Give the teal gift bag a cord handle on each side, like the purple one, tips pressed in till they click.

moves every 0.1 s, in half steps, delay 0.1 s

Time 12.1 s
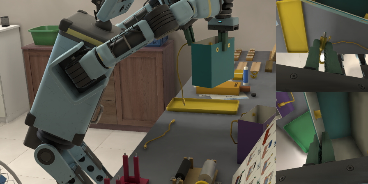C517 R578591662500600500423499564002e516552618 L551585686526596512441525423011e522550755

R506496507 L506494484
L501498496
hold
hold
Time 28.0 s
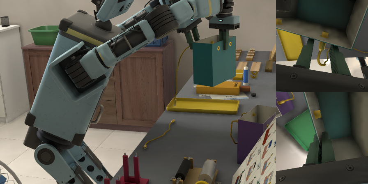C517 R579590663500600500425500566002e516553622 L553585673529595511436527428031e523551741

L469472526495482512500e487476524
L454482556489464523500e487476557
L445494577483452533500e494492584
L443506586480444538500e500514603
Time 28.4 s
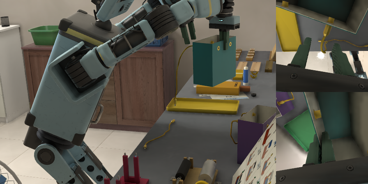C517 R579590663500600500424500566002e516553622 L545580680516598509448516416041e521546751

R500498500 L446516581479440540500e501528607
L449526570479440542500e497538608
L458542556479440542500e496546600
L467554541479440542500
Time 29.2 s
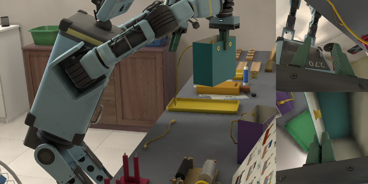C517 R579590663500600500424500566002e516553622 L529598701467589470530480407041e519565787

L501596494479440540500
L502598493477442541500
L504598493477442541500e464576554
L507596494479442540500e462568546
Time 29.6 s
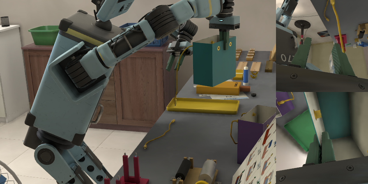C517 R579590663500600500424500566002e516553622 L530622700463568436577484438041e513588804

L509590494480444538500e462562538
L507582496483450533500
L508560498487462524500
L504540499492476516500
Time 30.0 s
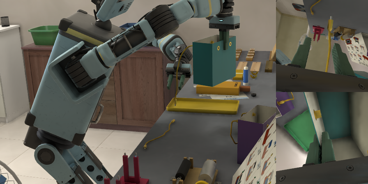C517 R579590663500600500424500566002e516553622 L531641699477549416597502474041e506600811

L504518499496488507500
hold
hold
L500498500500500500500
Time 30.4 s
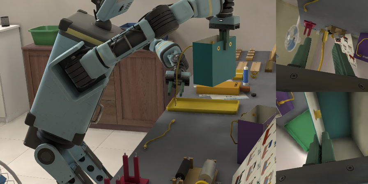C517 R579590663500600500424500566002e516553622 L532644699481546413598507482041e505602811

L500500498498500500488
L500504484494500499500
L501510469491500498500
L501514461491500498500
L498514459494500499500
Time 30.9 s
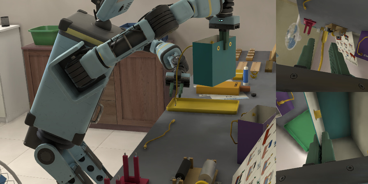C517 R579590663500600500424500566002e516553622 L532645696481542411598506482029e506604810

L496512466496500499500
L496510474
L497506486
hold
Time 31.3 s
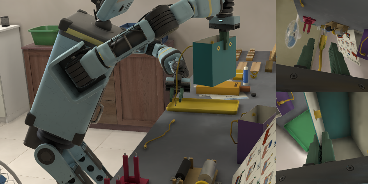C517 R579590663500600500424500566002e516553622 L532648688482540410598504482029e510608805

L500500500
L500500500500500500472
hold
hold
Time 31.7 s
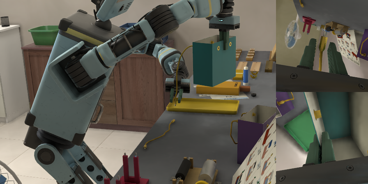C517 R579590663500600500424500566002e516553622 L531648688482540410598504482012e510608805

hold
hold
hold
L505492513502508493500
L510482531506518482500
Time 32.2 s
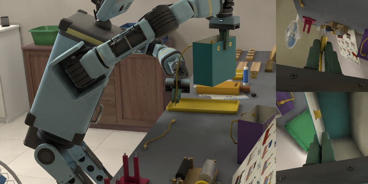C517 R579590663500600500424500566002e516553622 L532648689480541411598502479010e510608805

L517468552511530469500e497462513
L523456569513540460500e497452513
L529448577515546453500
L531444577516550449500
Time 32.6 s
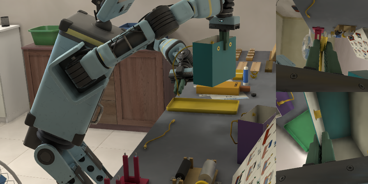C517 R579590663500600500424500566002e516553622 L536639702471555422586479453010e509599808

L531442569518550448500
L531440558518550448500
L532438546518552448500e515448484
L532436538518552448500e516446480
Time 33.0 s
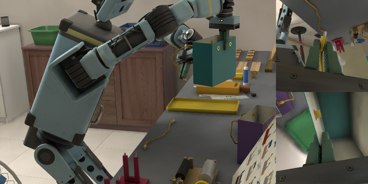C517 R579590663500600500424500566002e516553622 L542627714470573439555461426011e510592807

L531432525518552446500e517446475
L532430515518552446500
L532430507518552448500
L533426500518550448500
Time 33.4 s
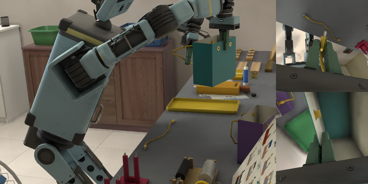C517 R579590663500600500424500566002e516553622 L550610719485591462499461408011e514578800

L533426492518550448500
L536424485516550449500
L540422472515548451500e512450458
L545426456513544454500e514448449
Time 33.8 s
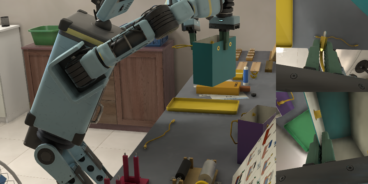C517 R579590663500600500424500566002e516553622 L558594716510596475453482413011e517568792

L545438442512534464500
L542452434508524475500
L530472447503514487500
L518484465500506492500
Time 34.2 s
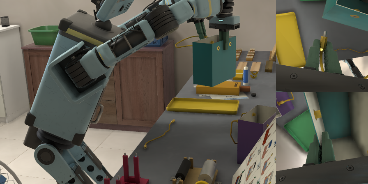C517 R579590662500600500424500566002e516553622 L566583703524595478435499424011e521560779

L508492484
hold
L500500502500500500500
hold
L500502498
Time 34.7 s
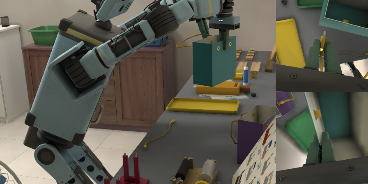C517 R579590663500600500424500566002e516553622 L567582701526594478435500424011e522560777

L493508489500502500500
L485514479500502498500
L480518470500502498500
L479520466500504498500
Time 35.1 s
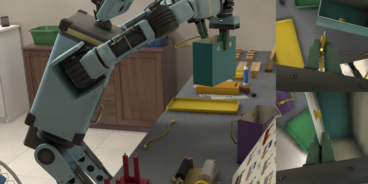C517 R579590663500600500424500566002e516553622 L565585697527594477434501425011e523560776

L489516470
L501508479
L507502486
L506500492
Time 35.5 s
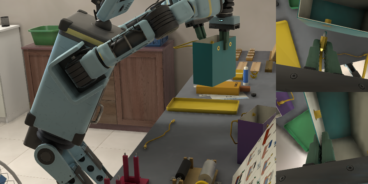C517 R579590663500600500424500566002e516553622 L564587692527594477433501426011e524561774

L505500495
R499498502 L505500495
R497498505500498500500 L507500494500500498500
R496498509502496501500 L506498492498500499500
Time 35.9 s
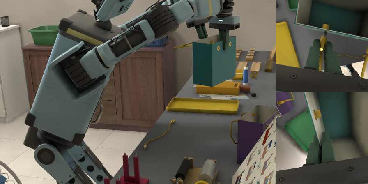C517 R579590663500600500424500566002e516553622 L565587691527594477433501426011e524561772

R491500514502494501500 L505496488495500497500
R489500523505492503500 L504496485
R487500530505492503500 L505494478493502496500
R484500535505492503500 L506492474
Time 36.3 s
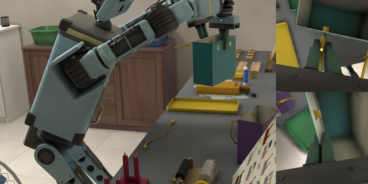C517 R579590663500600501423499564002e516553622 L566586691528593477434501425011e525561771

R483500539507492502500 L507492469491504496500
R481502542507490504500 L508494465488506495500
R481504542 L508496465
R481504542 L508496467
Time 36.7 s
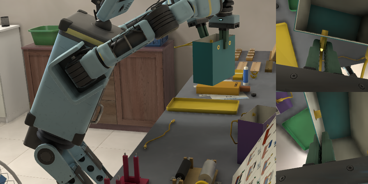C517 R579589663500600501423499563002e516553622 L566586690528593477435501424011e525560771

hold
hold
R484504535505494503500 L508498473493508496500
R488504526502496501500 L507502480495508497500
R489506515500498502500 L507504486497506497500
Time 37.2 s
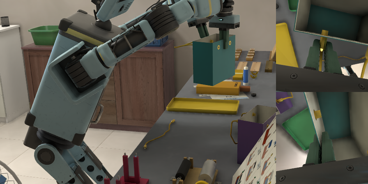C517 R579589663500600501423499564002e516553622 L566586690527593477434501425011e525560770

R494504508500500502500 L504504493498502499500e499494496
R498502500498502500500 L503502497500500500500e498494499
R501500496498504500500 L500502500
hold
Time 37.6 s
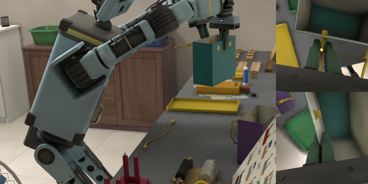C517 R579590663500600501424500565002e516553622 L567587690527594477433501426011e525560770

L499502502
R501500498
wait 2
L500500500
R500498500500500500500 L500500498502500501519
